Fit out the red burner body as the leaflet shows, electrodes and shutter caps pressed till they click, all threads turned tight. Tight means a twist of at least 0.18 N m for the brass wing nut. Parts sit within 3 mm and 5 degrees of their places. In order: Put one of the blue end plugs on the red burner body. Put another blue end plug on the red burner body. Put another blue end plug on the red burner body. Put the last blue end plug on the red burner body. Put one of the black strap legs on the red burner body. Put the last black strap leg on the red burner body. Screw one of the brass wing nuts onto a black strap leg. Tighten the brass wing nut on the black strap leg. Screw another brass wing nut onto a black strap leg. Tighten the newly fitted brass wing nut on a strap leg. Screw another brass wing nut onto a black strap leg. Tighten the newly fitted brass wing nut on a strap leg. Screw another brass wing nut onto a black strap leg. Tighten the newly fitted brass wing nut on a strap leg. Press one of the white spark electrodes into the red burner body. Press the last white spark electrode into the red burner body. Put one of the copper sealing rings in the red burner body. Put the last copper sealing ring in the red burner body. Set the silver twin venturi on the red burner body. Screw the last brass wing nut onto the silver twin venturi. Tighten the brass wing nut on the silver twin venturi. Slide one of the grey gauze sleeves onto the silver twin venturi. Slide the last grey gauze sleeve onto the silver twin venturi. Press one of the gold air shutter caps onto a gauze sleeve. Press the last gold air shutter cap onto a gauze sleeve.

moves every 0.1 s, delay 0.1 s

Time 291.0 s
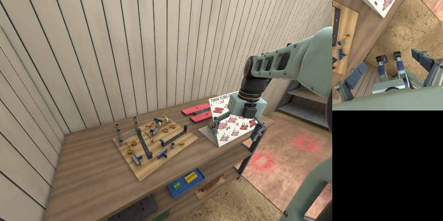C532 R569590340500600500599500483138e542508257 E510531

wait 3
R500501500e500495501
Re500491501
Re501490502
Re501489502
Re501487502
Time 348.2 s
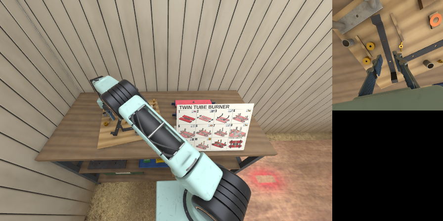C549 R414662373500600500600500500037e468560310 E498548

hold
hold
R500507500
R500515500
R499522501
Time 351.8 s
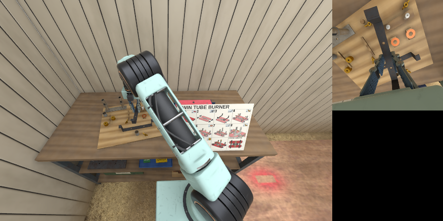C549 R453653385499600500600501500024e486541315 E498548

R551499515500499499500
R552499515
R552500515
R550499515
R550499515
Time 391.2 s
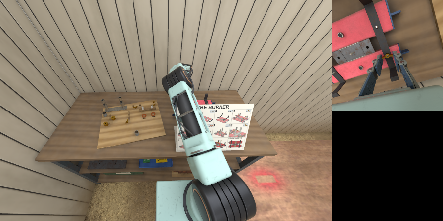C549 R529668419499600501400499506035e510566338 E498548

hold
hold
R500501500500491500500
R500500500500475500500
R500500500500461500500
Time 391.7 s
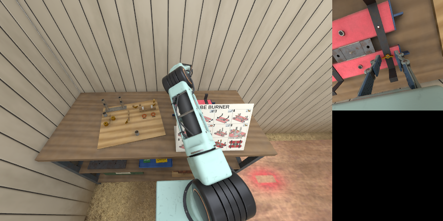C549 R529668418499600500401499489046e511565339 E498548

R499500500500452500500
R500500500500448500500
R500499500500446500500
R500500500500447500500
R500500500500446500500
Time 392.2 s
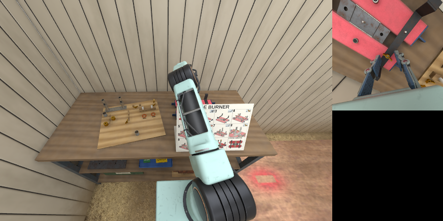C549 R529668418499600500445499416046e515564339 E498548

R500500500499446500500e507500501
R500499500499446500500
R500500500500446501500
R500500500500446501500
R501501500500446500500
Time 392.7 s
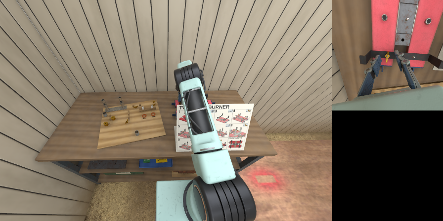C549 R529667418500600499544499410046e520562339 E498548

R500500500500446500500
R500500500500447500500
R500500500500445500500
R500500500500446500500
R500499500500446500500
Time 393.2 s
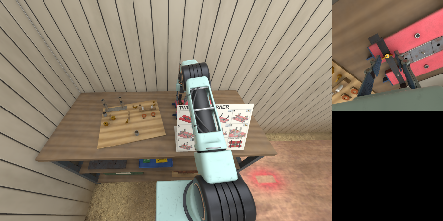C549 R529668418501600500600499492046e525560339 E498548

R500500500500446500500
R500501500499447500500
R500500500499446500500
R500500500500447500500
R500500500500450500500
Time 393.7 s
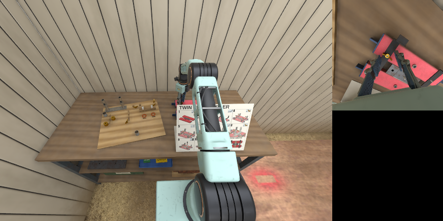C549 R529668419501600500550499587046e532559339 E498548

R500500500500456500500
R500500500500470500500
R500500500500486500500
R500500500500497500460
R501500500500500500460
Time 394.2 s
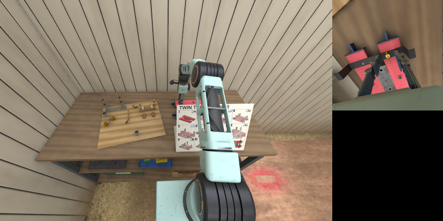C549 R529668419501600501505499600044e535559339 E498548

R500500500500500500460
R500500500500500500465
R500500500
hold
hold
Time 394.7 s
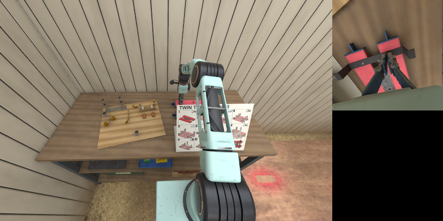C549 R529668419501600501505499600004e535559339 E498548

hold
R500500500500509500500
R500500500500524500500
R500500500500538500500
R500500500500547500500e486501500
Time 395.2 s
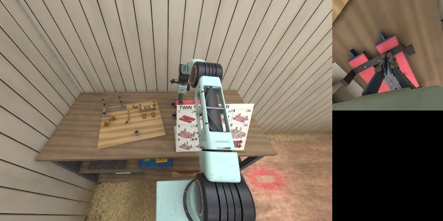C549 R529668419501600501530499596003e534559339 E498548

R500500500500552500500
R500500500500553500500
R500500500501553500500
R501500500501552499500
R501500500500553499500
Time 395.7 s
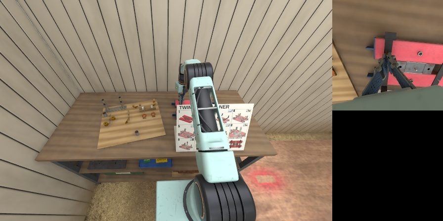C549 R529668418501600500596499527003e528560339 E498548

R501500500500553500500
R501500500500553500500
R501500500500553499500
R501500500500553499500
R501500500500554500500
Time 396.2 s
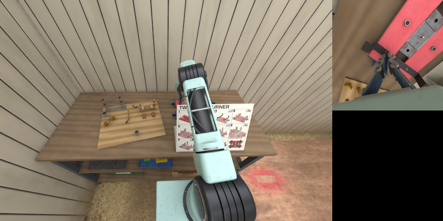C549 R529668419500600499574499433003e523561339 E498548

R501500500500554500500
R501500499500553499500
R501500499500553499500
R501500499500554500500
R501500499500554500500
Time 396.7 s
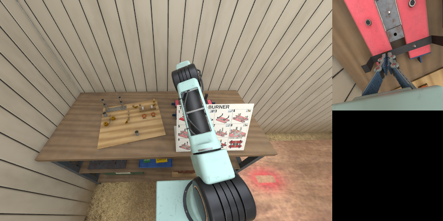C549 R529668419499600500471499404003e517563339 E498548

R501500499499553500500
R501500499499550500500
R501500499500544499500
R501500499500532499500
Re494504500
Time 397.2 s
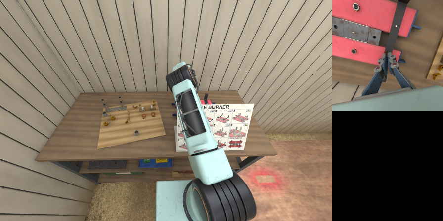C549 R529668419499600501412499453003e514564339 E498548

R500500499499505500500
hold
hold
R501501499499501500510
R500501499499501500508
hold
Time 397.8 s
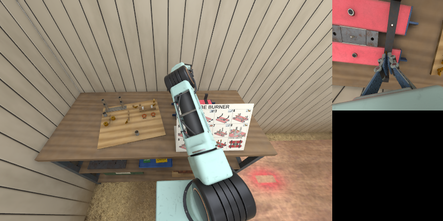C549 R529668419498600500409499459003e512565339 E498548

hold
hold
hold
hold
hold
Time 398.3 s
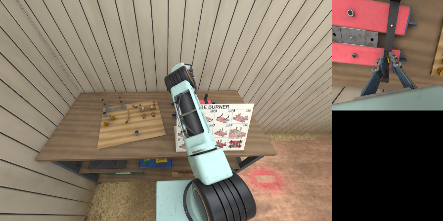C549 R529668419498600500408498460014e512565339 E498548

R501496501
R500489501500499500500
R497480501501496500500
R493477501502492499504
R486483502503481499500
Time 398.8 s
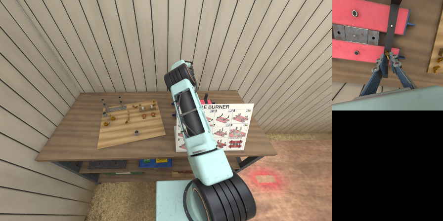C549 R528661419499600501411499455014e511561337 E498548

R478492504503469499500
R472498504504463498500
R469500505505459497500
R468500504505458496500
R469501505505458496500
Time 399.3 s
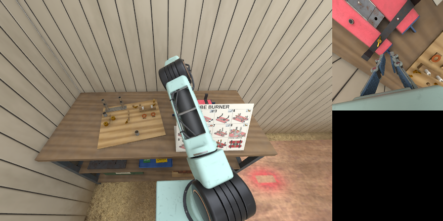C549 R513659421500600509462508408018e506556334 E498548

R470502505505458495500
R469501505505458494500
R468500505505458493500
R470501504505459493500
R469501504504458492500
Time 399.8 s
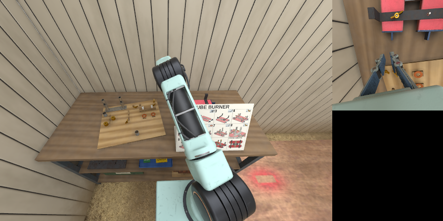C549 R497659424501598518534516407018e502554332 E498548

R469501505504459491500
R469501505504459490500
R469501504504459490500
R471501504504462490500
R475501504504467490500
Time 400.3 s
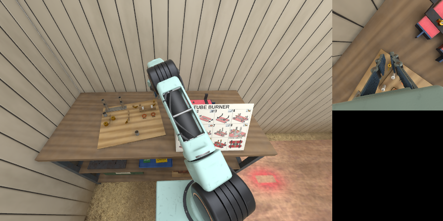C549 R479660426502596527594508467018e497555330 E498548

R481501503503476492500
R488500502502485495500
R496500501501493498500
hold
hold
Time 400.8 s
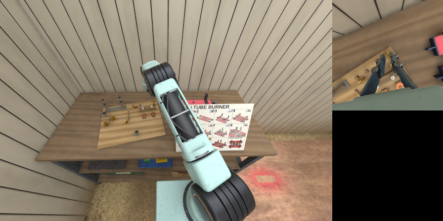C549 R473660427502595531600500493018e494556329 E498548

R500505501
R500511501
R500518501
R500520501
R500519501
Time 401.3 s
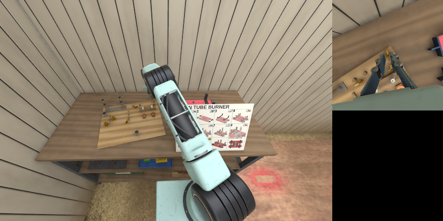C549 R473667428502595530600500492018e494561331 E498548

R500515500
R500511500
R500507500
R500503500
hold
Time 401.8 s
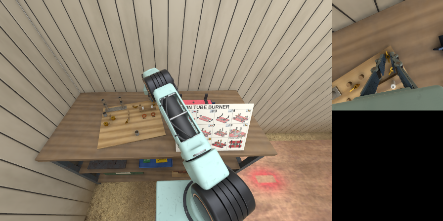C549 R473672428502595531600500492018e494564332 E498548

hold
hold
R500500500500500501482
hold
hold
hold
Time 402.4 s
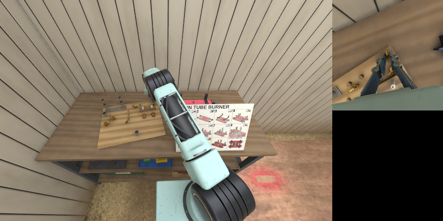C549 R473672428502595531600501492006e494564332 E498548

hold
hold
hold
hold
R500494500
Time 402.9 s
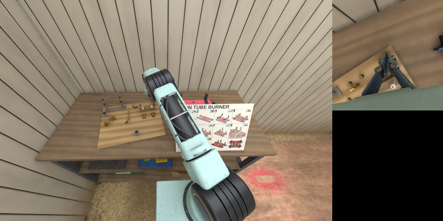C549 R473672428502595531600501492003e494564332 E498548

R502486500
R510479500500501500500
R521477499500504500500
R535479497499507500500
R547482496499509500500
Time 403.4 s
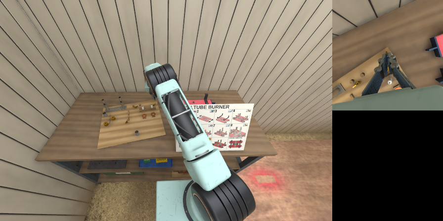C549 R478664427502595531599501490003e496557330 E498548

R553485497499509500500
R553485497499509500500
R551485496499510500500
R552485496499510499500
R553487496499510499500
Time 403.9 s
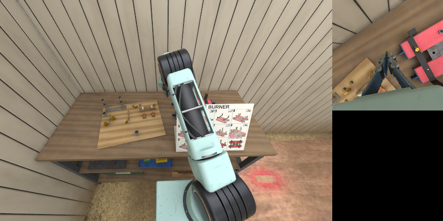C549 R508654425507595529596501471003e509543329 E498548

R553490496499509500500e516491499
R552494497499509500500e517495501
R552497497500510499500
R552500497500510499500
R552502496500510499500
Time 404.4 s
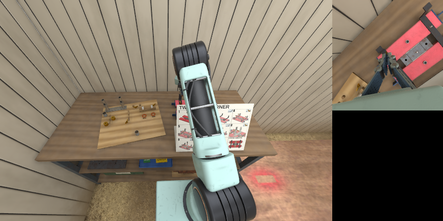C549 R534651423512596526590501456003e517541329 E498548

R554506496500510499500
R553508497501509500500
R553508497501509500500
R552508496501510499500
R549508496501509499500
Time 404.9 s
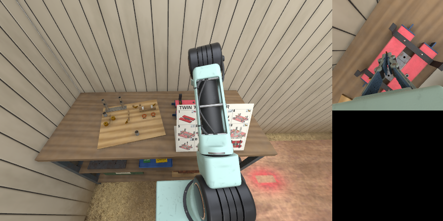C549 R566654421518595524579500438003e531544332 E498548

R542507497501508499500
R530504498501506499500
R518503499
R508501500500501500500
R503500500500501500500
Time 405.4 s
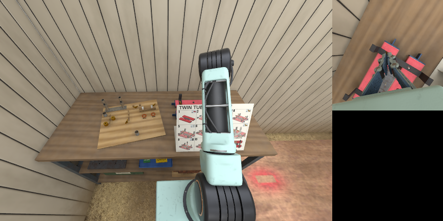C549 R583657420521595523572500430003e538547334 E498548

hold
hold
R498503499
R497508498
R496514498
